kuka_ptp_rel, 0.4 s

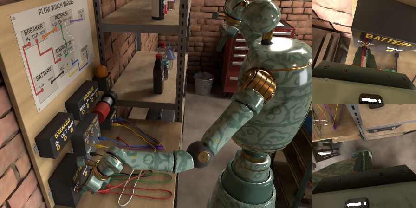R joints 131 36 -67 136 -98 118 -133, 263 -105 418, 32 12 -94, 35 -94 0, 6. L joints 36 43 9 57 60 -70 4, 569 644 68, 62 17 -77, 26 -97 0, 13. Torso joints 355. Base. Camera 65 1118 794, 35 -79 -50, -92 -40 0

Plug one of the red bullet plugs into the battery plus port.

R: PTP_REL {A1 -0.11, A2 -0.16, A3 -0.37, A4 -0.32, A5 -0.29, A6 -0.07, A7 -0.24}
R: GRIP(8.1)
L: PTP_REL {A1 5.12, A2 -0.68, A3 -1.94, A4 -6.48, A5 -1.20, A6 2.11, A7 -3.29}
L: GRIP(0.0)
SET_base({forward -0.3, left -0.1, turn_left 0.06})
